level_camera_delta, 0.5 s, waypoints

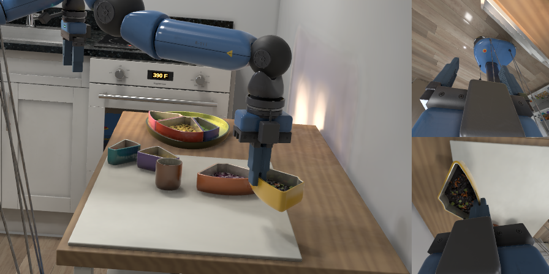R 125 397 1189, 0 100 0, -97 0 -23, 4. L -353 349 1938, 0 100 0, 43 0 -90, 94. Base. Camera 505, 2 27 96, 100 -8 0

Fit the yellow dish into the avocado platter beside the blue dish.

R501500500500500500496 L500500500 B502503500
